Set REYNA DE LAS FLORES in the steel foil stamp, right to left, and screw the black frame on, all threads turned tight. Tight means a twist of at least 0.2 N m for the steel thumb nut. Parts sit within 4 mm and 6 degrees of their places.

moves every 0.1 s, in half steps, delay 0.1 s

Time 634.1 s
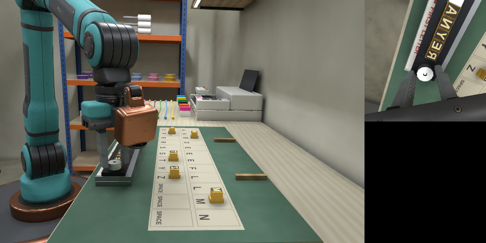C513 R467553379500600500572500569034

R497496501500350500500
R497498501500350500500
R497498501500350500500
R499498502500350500500
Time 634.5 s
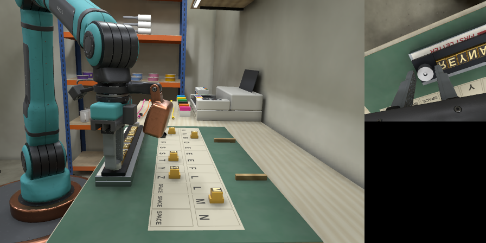C513 R467553379500600500489500599034

R499496502500350500500
R499498502500350500500
R499498502500350500500
R499498502500350500500
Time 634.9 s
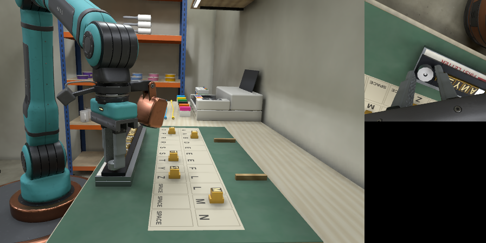C513 R467553379500600500427500568034

R499496502500350500500
R499496502500350500500
R499496502499370502500
R499498502499412502500
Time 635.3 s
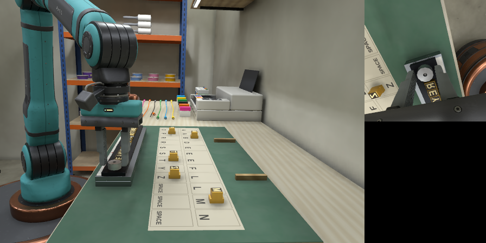C513 R467553379501600500400501494034

hold
hold
R498496503500496500500
hold
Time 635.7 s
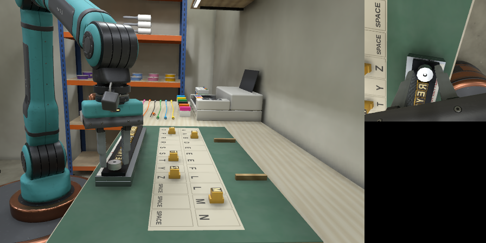C513 R467553379500600500410500457034

hold
R499498502
R499498502500500500482
hold
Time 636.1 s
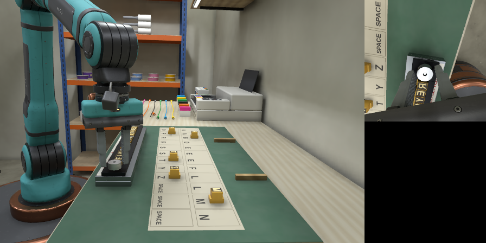C513 R467553379500600500410500456026

hold
hold
R499498502500520500500
R499498502500564500500
R499498502500606500500
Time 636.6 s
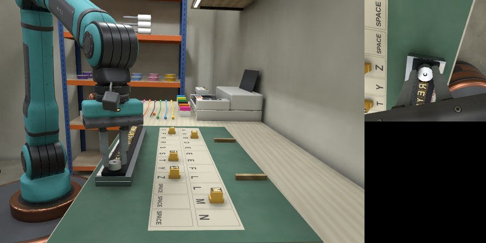C513 R467553379500600500409500458024

R499498502500634500500
R499498502500644500500
R499498502500648500500
R499498502500650500500
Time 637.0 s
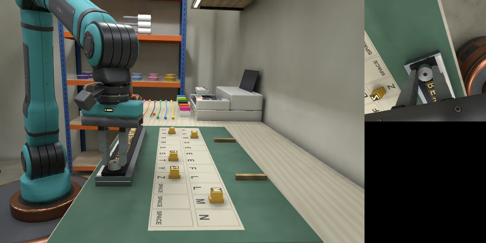C513 R467553379500600500404500528024

R499498502500650500500
R499498502498652499500
R499498502498650499500
R499498502498650499500
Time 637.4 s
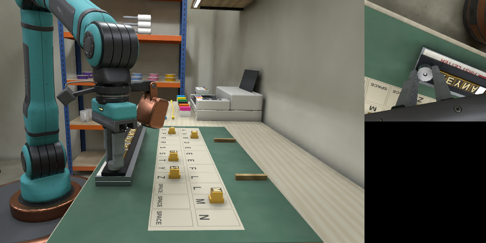C513 R467553379500600500446500584024

R499498502498650499500
R499498502498650499500
R499498502498652499500
R499498502498652499500
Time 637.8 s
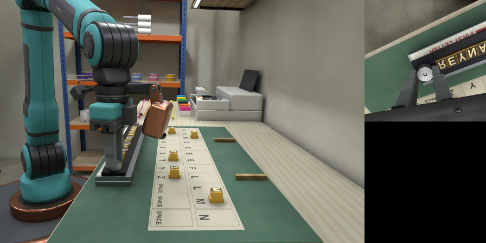C513 R467553379500600500524500597024

R499498502500650500500
R499498502500650500500
R499498502500650500500
R499498502500650500500
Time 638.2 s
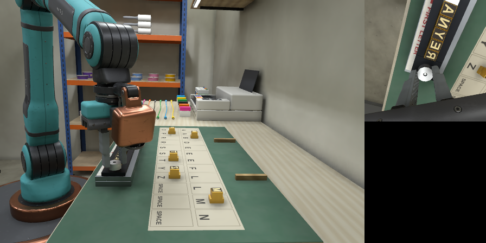C513 R467553379500600500587500549024

R499498502500650500500
R499498502500650500500
R499498502500652500500
R499498502500652500500
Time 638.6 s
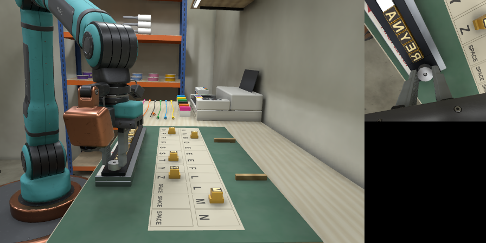C513 R467553379500600500592500461024

R499498502500650500500
R499498502500650500500
R499498502500650500500
R499498502500650500500
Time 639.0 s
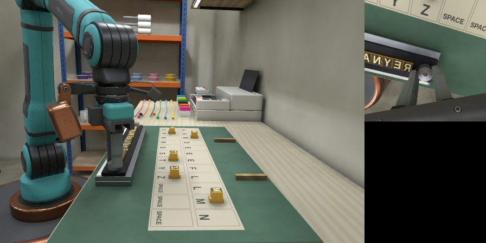C513 R467553379500600500544500410024

R499498502500650500500
R499498502500648500500
R499498502500614500500
R499498502500570500500
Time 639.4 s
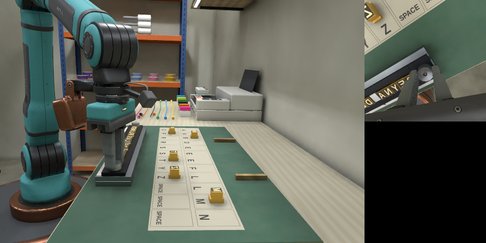C513 R467553379500600500465500406024

hold
hold
hold
hold
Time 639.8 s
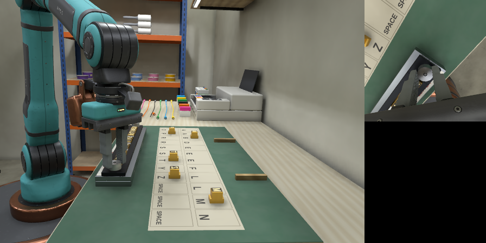C513 R467553379500600500438500421024

R499498502500500500510
hold
hold
hold
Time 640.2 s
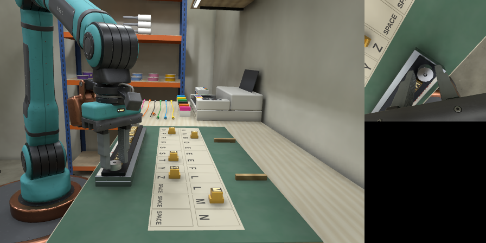C513 R467554379500600500438500421034

R499496502500498500500
R499496502500464500500
R499498502500420500500
R499498502500382500500
R498498503500362500500
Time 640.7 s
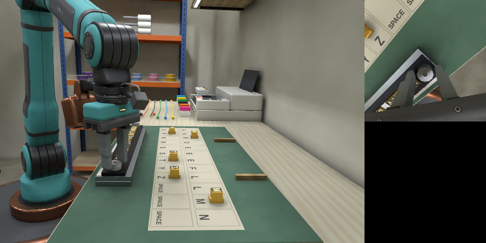C513 R467554379500600500466500406034

R498496503500354500500
R498496503500352500500
R499496502498352499500
R499498502498352499500
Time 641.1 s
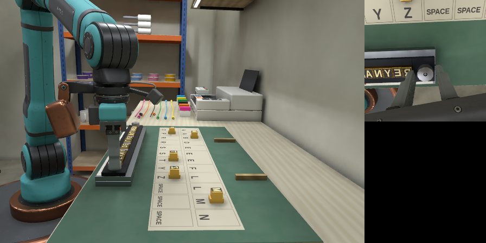C513 R467553379500600500543500410034

R499498502498352499500
R499498502500352500500
R499498502500352500500
R499498502500352500500
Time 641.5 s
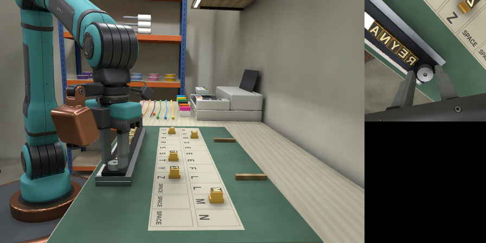C513 R467554379500600500595500468034

R497496501500350500500
R497496501498350499500
R499496502498350499500
R498498503500352500500
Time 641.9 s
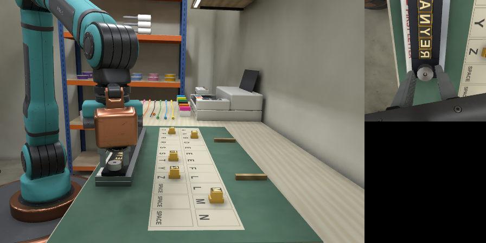C513 R467554379500600500588500547034

R498498503500352500500
R499498502500352500500
R499496502500352500500
R499496502500352500500
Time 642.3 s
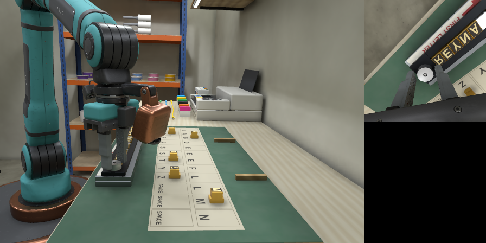C513 R467554379500600500528500596034

R499496502500352500500
R499498502500352500500
R499498502500352500500
R499498502500352500500
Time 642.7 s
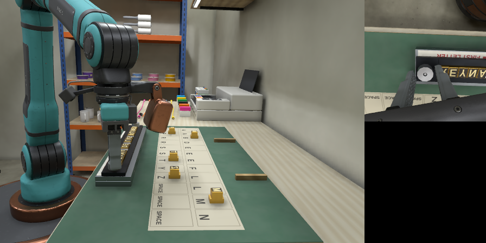C513 R467554379500600500450500587034

R499498502500352500500
R499496502500350500500
R499496502500350500500
R499496502500376500500
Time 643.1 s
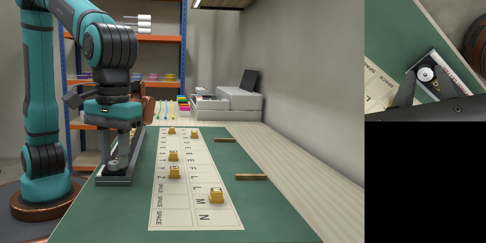C513 R467554379500600500406501534034

R499498502500418500500
hold
hold
hold
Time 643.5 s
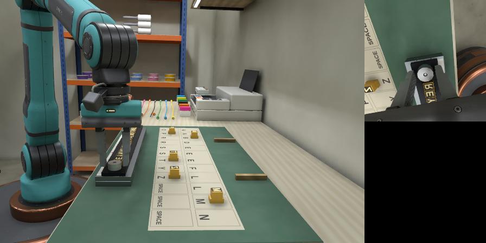C513 R467554379501600500401501488034

hold
hold
R499496502499500502482
hold
hold
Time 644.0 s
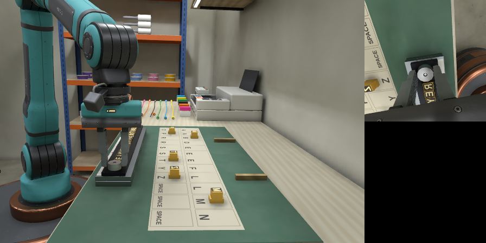C513 R467554379500600500401500488025

hold
R499498502500524500500
R499498502500568500500
R499498502500608500500
R499498502500634500500
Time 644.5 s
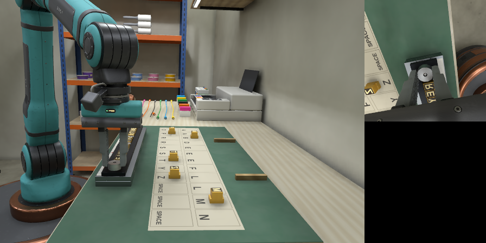C513 R467554379500600500400500499024

R499498502500644500500
R499498502500648500500
R499498502500648500500
R499498502498648499500
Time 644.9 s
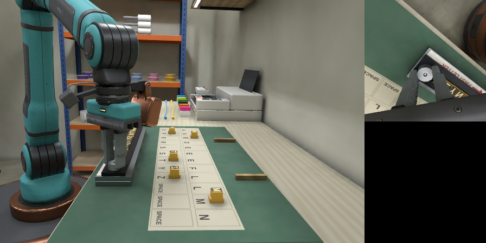C513 R467554379500600500433500574024

R499498502498648499500
R499498502498650499500
R499498502498650499500
R499498502498650499500
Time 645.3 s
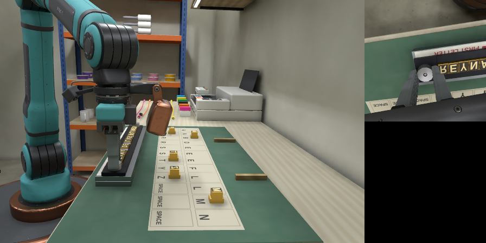C513 R467554379500600500497500600024

R499498502498648499500
R499498502498648499500
R499498502498648499500
R499498502500648500500
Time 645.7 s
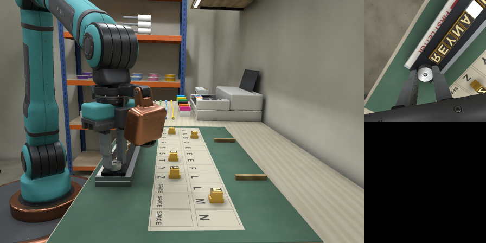C513 R467554379500600500570500572024

R499498502500648500500
R499498502500650500500
R499498502500650500500
R499498502500650500500
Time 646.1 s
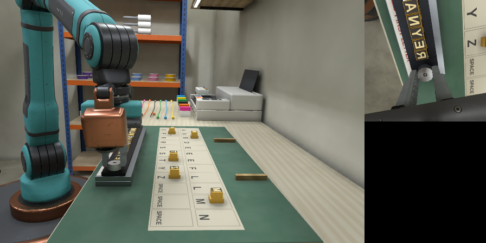C513 R467554379500600500600500499024

R499498502500648500500
R499498502500648500500
R499498502500648500500
R497498501500648500500
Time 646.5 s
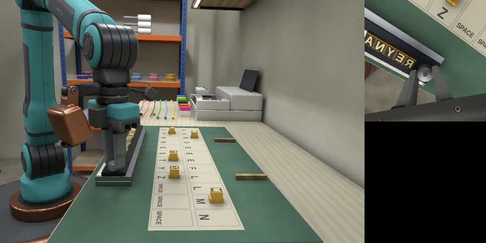C513 R467554379500600500561500421024

R497498501500648500500
R497498501500650500500
R499498502500650500500
R499498502500636500500
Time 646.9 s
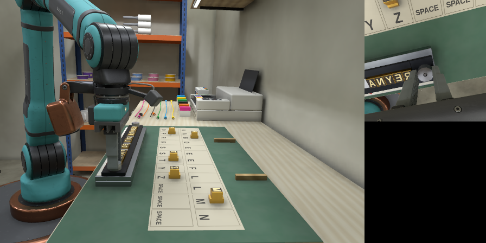C513 R467554379500600500495500400024

R499498502500596500500
hold
hold
hold
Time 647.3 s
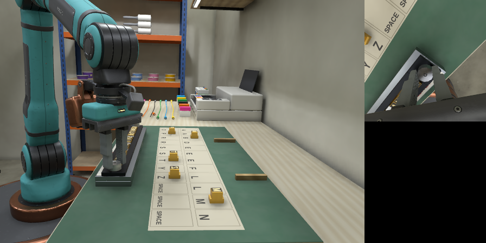C513 R467554379500600500439500421024

hold
hold
R499498502500500500510
hold
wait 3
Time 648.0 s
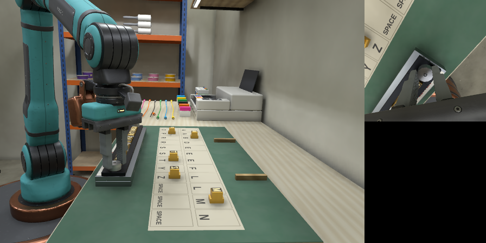C513 R467554379500600500438500422024

hold
R498496503500486500500
R498496503500446500500
R498496503500404500500
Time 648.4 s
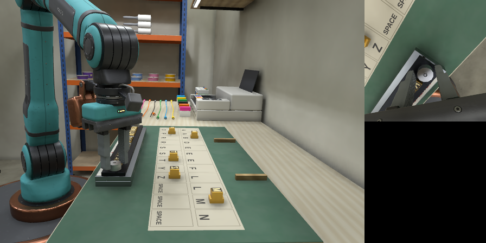C513 R467554379500600500440500420034

R499498502500372500500
R497498501500358500500
R499498502500354500500
R499498502500352500500
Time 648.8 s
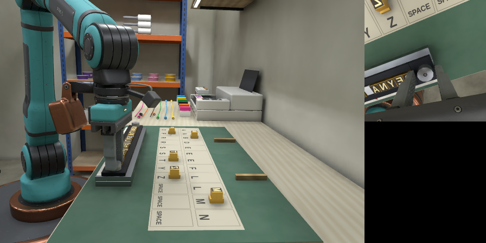C513 R467554379500600500512500401034

R499496502498352499500
R499496502498352499500
R499496502498352499500
R499498502500352500500
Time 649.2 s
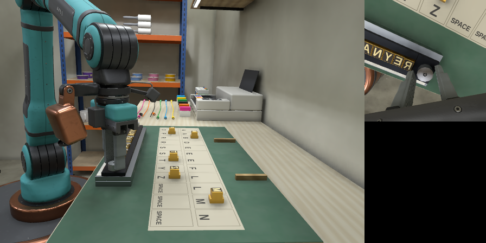C513 R467554379500600500573500432034

R499498502500350500500
R499498502500350500500
R498496503500352500500
R498496503500352500500
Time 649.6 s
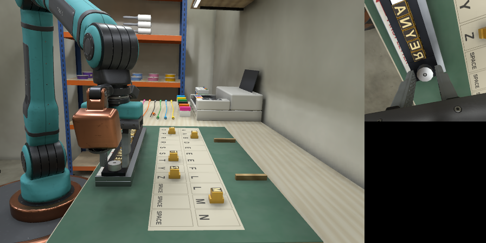C513 R467554379500600500599500516034

R499496502500352500500
R497498501498352499500
R497498501500352500500
R497498501500352500500
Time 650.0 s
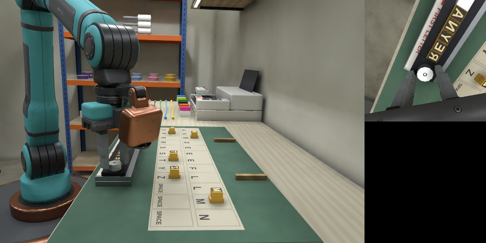C513 R467554379500600500565500576034

R499498502500352500500
R499498502500350500500
R499496502500350500500
R499496502500352500500
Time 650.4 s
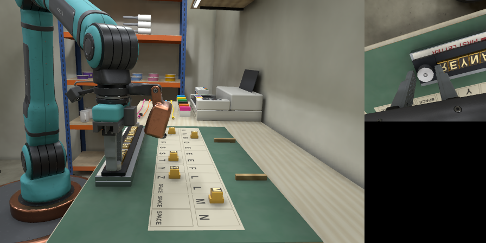C513 R467554379500600500490500600034

R499496502500352500500
R499498502500352500500
R499498502500352500500
R499498502502352501500
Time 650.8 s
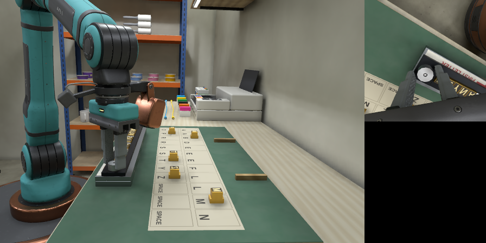C513 R467554379500600499422501562034

R499496502502356501500
R499496502500392500500
R499498502500436500500
R498498503
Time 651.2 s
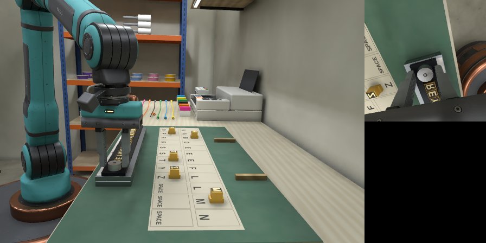C513 R467554379500600500400500496034

hold
hold
hold
R499496502500500500482
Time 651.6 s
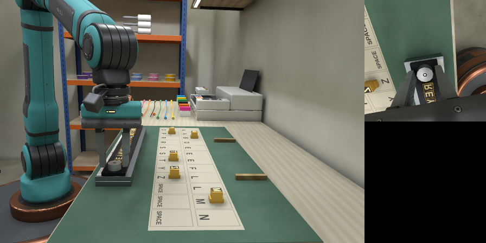C513 R467554379500600500401500489034

hold
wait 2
R499496502500504500500
R499496502500540500500
R499496502500584500500
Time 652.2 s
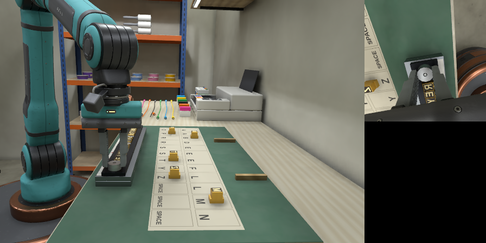C513 R467554379500600500401500489024

R499496502500622500500
R499496502500640500500
R499496502500646500500
R499496502500646500500
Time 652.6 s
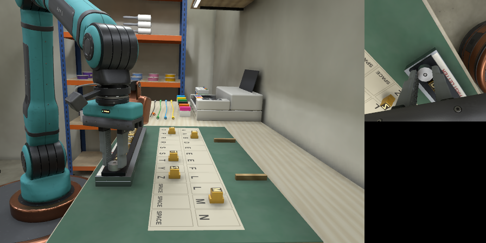C513 R467554379500600500409500541024

R499496502500648500500
R499496502500648500500
R499496502500648500500
R499496502500648500500
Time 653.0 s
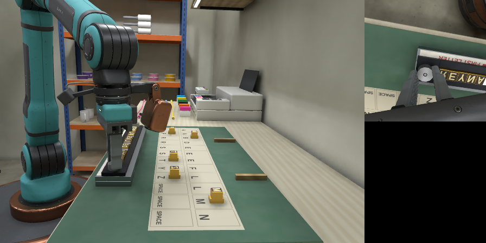C513 R467554379500600500466500594024

R499496502500648500500
R499496502500648500500
R499496502500648500500
R499496502500650500500
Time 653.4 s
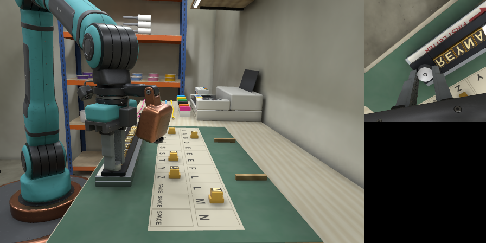C513 R467554379500600500544500590024

R499496502500650500500
R499496502500650500500
R499496502500648500500
R499496502500648500500
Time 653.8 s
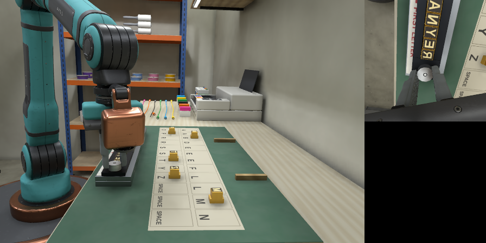C513 R467554379500600500595500531024

R499496502500648500500
R499496502500648500500
R499496502500648500500
R499496502500648500500
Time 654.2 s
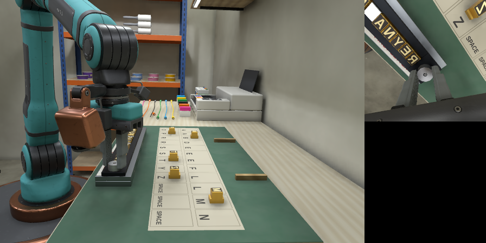C513 R467554379500600500583500444024

R499496502500648500500
R499496502500648500500
R499496502500648500500
R499496502500650500500
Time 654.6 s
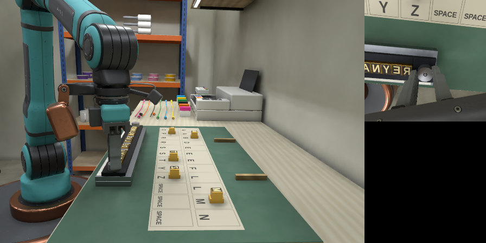C513 R467554379500600500527500404024

R499496502500648500500
R499496502500622500500
R499496502500578500500
hold
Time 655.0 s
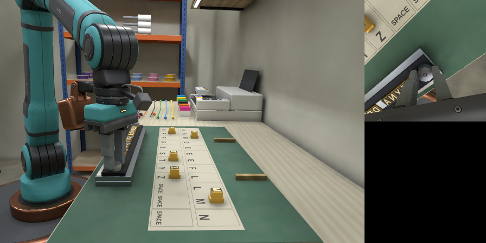C513 R467554379500600500446500416024

hold
hold
hold
R499496502500500500510
